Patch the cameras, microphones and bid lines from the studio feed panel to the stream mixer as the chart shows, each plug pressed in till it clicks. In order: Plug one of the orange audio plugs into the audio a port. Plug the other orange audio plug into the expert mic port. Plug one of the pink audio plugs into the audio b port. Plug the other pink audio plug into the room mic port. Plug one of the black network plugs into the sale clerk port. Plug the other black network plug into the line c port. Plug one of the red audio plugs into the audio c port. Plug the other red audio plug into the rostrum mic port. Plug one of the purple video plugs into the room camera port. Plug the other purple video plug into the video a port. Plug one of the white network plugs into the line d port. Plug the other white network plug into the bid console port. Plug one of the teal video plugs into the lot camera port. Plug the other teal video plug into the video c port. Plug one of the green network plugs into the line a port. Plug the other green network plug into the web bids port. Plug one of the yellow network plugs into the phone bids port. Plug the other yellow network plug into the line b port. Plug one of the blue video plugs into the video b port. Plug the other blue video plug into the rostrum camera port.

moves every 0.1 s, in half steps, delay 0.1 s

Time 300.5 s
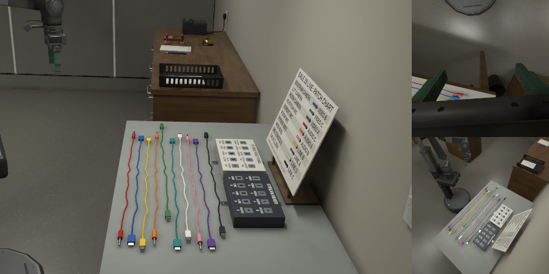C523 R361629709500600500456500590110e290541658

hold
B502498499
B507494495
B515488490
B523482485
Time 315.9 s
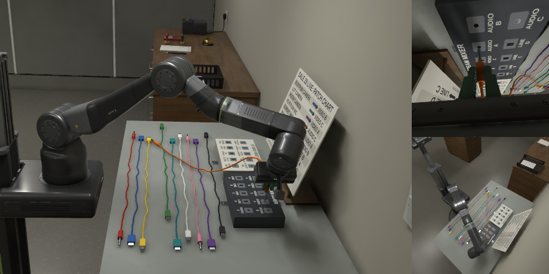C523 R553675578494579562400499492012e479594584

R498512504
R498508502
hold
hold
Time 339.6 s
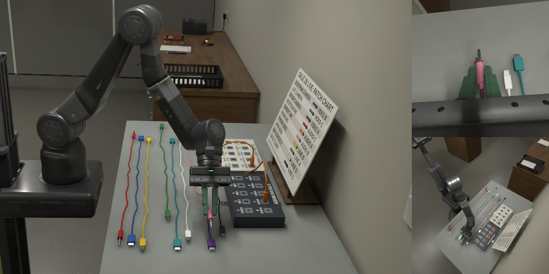C523 R512675541505576436400500492013e454562600

R561432543556500507500
R568446548562500505500
R574460548568500506500
R580470549572500506500
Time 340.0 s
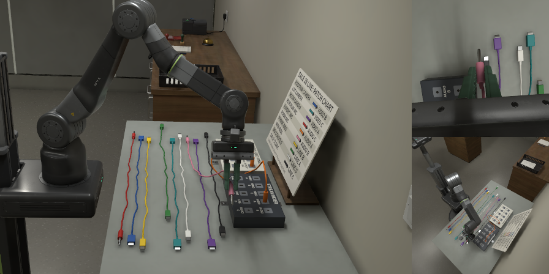C523 R526661550502596471400500492013e451560601

R580478549574500506500
R580482549576500506500
R571492542570500506500
R557508533560500507500
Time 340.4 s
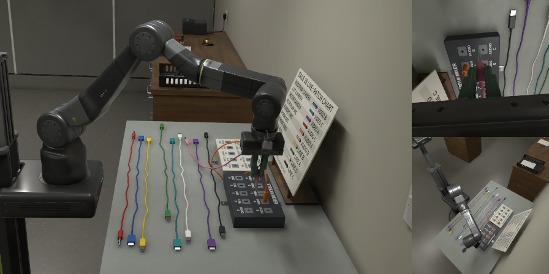C523 R544655561498597524400500491013e466574590

R538530523546502506500
R519554512532502505500
R504566504522502502500
R498570500514502501500
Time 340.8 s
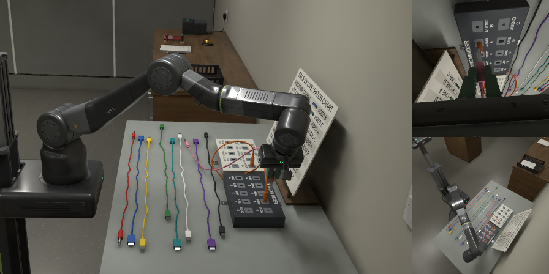C523 R554660566495583556400500491013e477593581

R496558500508502501500
R496540502
R498522502
R498508502
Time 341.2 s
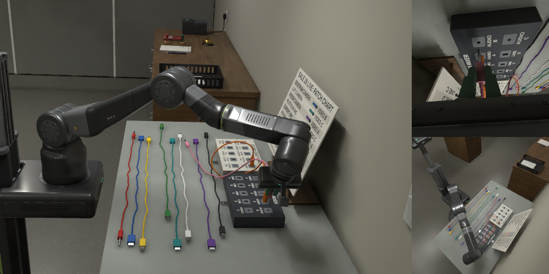C523 R554673566495578562400500492013e480600577

hold
hold
R498502502
R498506504
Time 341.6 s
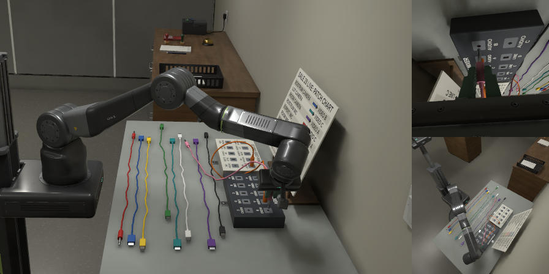C523 R554674566495579562400500492013e480600577

R498512504500498500500
R498514504
R498512504
R496506502
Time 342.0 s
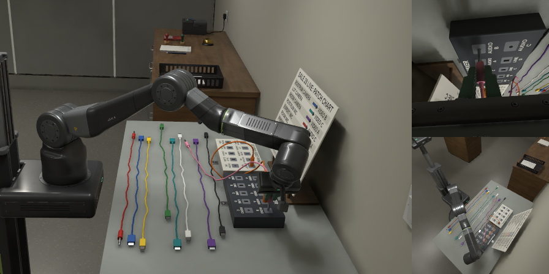C523 R554677566494579562400500491013e481602577

hold
R498500502
hold
hold
R498502502
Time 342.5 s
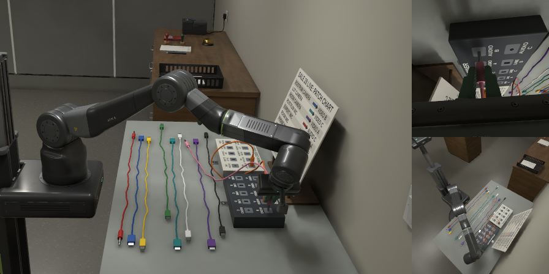C523 R554678566495579562400500491013e481602577

R498506502
R498514502
R498520500
R498526502
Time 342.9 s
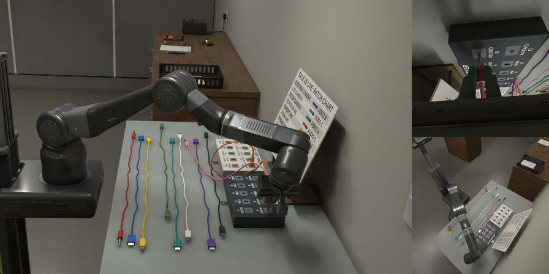C523 R554679566495578562400500491013e481603577

R498524502
R498528504
R498528504498500502500
R498520504
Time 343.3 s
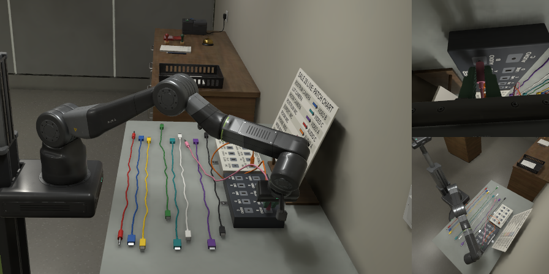C523 R554683566495578562400500491013e482605577

R496520504
hold
hold
R498512504
R498504504498500502512
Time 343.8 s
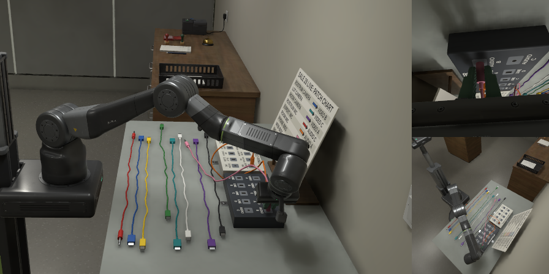C523 R554684566495578563400500491013e482606576

hold
R496502502
hold
R498500504
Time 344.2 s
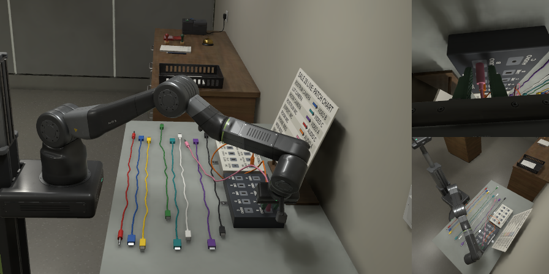C523 R554684566494578562400499491025e482606577

hold
hold
hold
R499486492
R500470480496500500500
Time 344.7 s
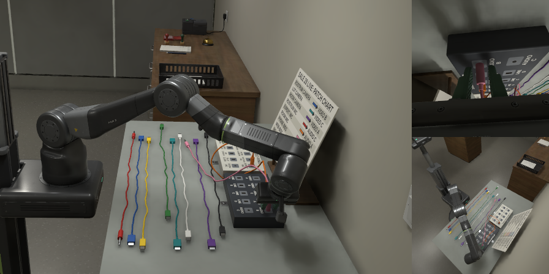C523 R554684567494578562400499491025e482605577

R501444470486500499500
R501420464474500498500
R501400466460502495500
R498396472450504496497
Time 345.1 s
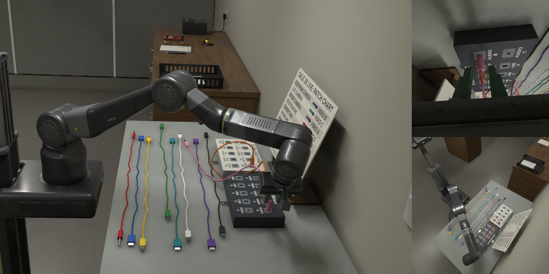C523 R554673560495584554400499491025e480600577

R491408493450514498500
R483432515454526500500
R470460544462542503500
R460482569467554505500
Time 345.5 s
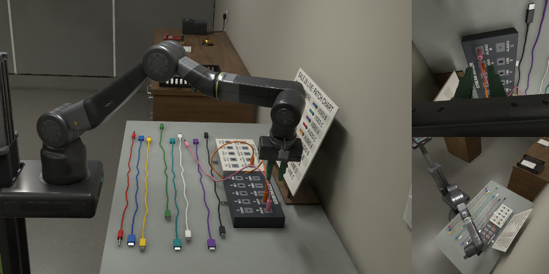C523 R553654558500598522400499503022e472582589

R453496584471562508500
R450500590475566510500
R448502592477568512500
R446504594479568514500
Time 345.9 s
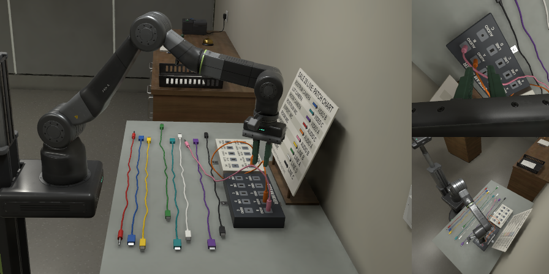C523 R544653574499600500411499546022e461566604

R444504596480566518500
R444502596484566521500
R444502596486568523500
R442502597490568523500
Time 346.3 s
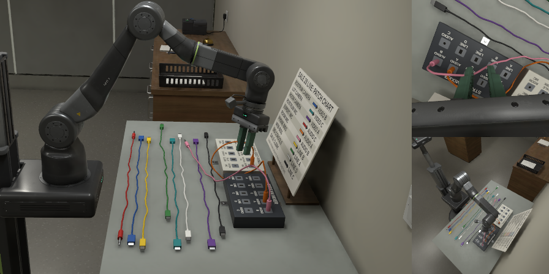C523 R532654595484598489444500583022e457562616

R443504600494568526500
R443502602496568526500
R445502602500568526500
R445500606504570526500
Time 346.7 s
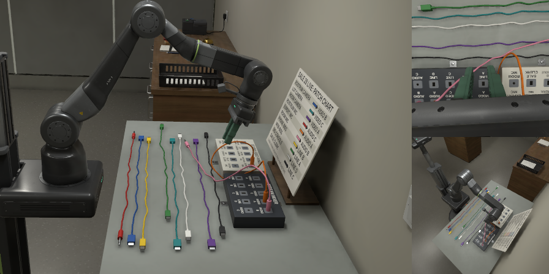C523 R520654616463593496492501600022e457563624

R447500606508570527500
R449500606510568525500
R451500608514568523500
R452498610516568521500
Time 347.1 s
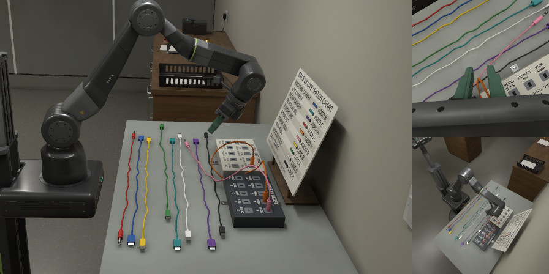C523 R509655639450584522541501591022e455562627

R455498609520568520500
R459500605523568518500
R464506595521562514500
R471516586519554510500
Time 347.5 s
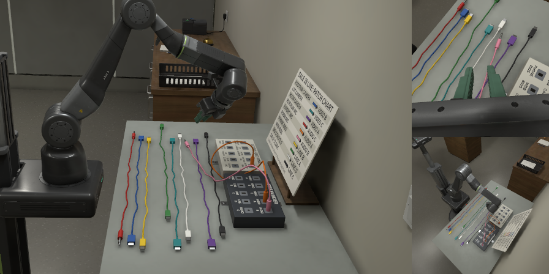C523 R499655662458572555580501560022e448557627

R478532568516544505500
R484544551512534503500
R489560535510522501500
R494574522506512499500
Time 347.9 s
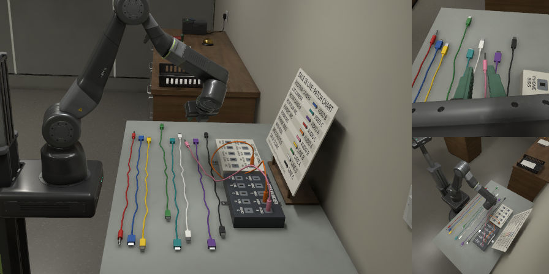C523 R494662678475563573595501531022e445555629

R497580512
R497576506
R498556504
R498534502
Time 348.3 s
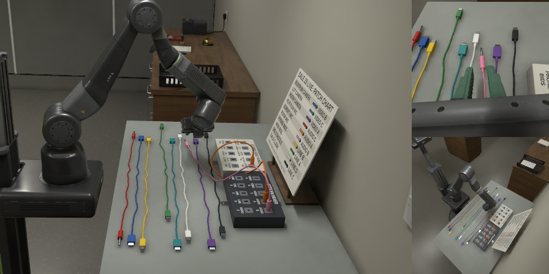C523 R493679681479562576596500526022e455563632

R498514500
hold
hold
hold
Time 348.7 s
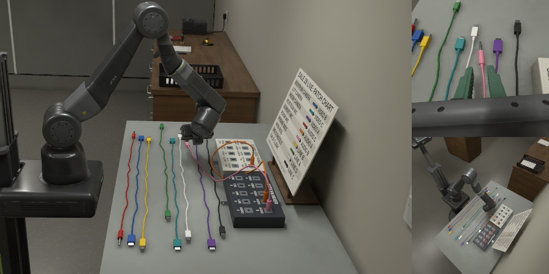C523 R493684682479562576597500526022e458565633

hold
R495504508
R494510518
R491518531
R488524543
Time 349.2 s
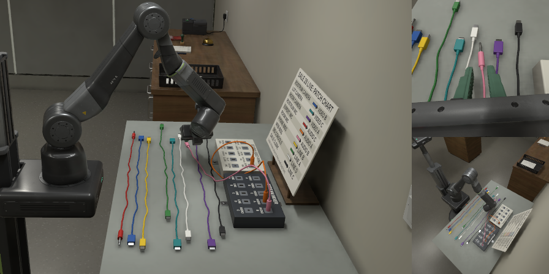C523 R492685684479562576597500526022e459566634

R488528545
R489530539
R492526527
R492524517
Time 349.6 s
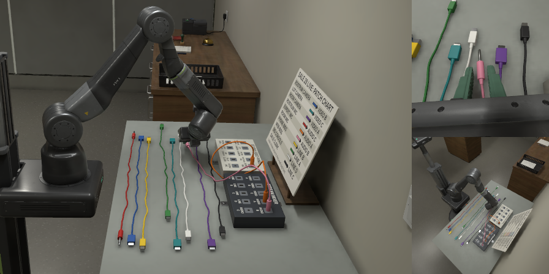C523 R490692694479562576596500526022e461570641

R495516510500500500500
R496510506
hold
R498500500
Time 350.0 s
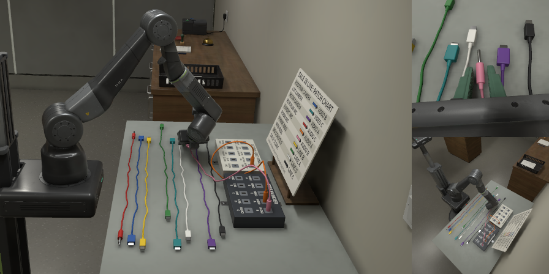C523 R489695696479562576596500526022e463573643

R498498498500500500478
hold
hold
hold
hold
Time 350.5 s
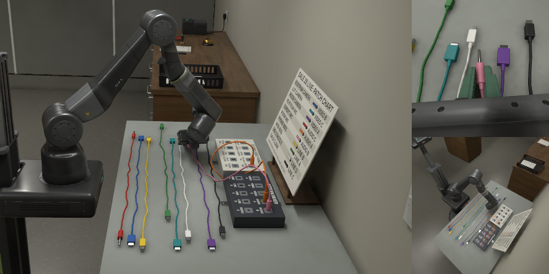C523 R489695696479562576596500526012e463573643

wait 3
R498500498
hold
hold
R498486498
R500470496
R507448487492500497500
R518434473482502494500
